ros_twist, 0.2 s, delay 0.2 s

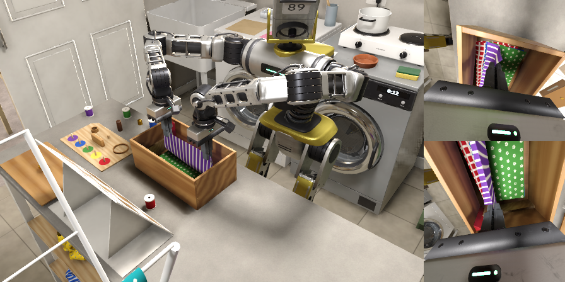R 396 -239 116, 0 0 -100, 100 -3 0, 2. L 402 -47 117, 0 0 -100, 100 -3 0, 2. Base. Camera 1049 610 852, -57 -56 -59, -67 74 -5

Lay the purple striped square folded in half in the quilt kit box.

right_twist: {linear: {x: 0.052, y: -0.001, z: -0.046}, angular: {x: 0.00, y: 0.00, z: 0.00}}
right_gripper: {position: 0.003}
left_twist: {linear: {x: 0.053, y: -0.005, z: -0.047}, angular: {x: 0.00, y: 0.00, z: 0.00}}
left_gripper: {position: 0.004}
cmd_vel: {linear: {x: 0.000, y: 0.000}, angular: {z: 0.00}}
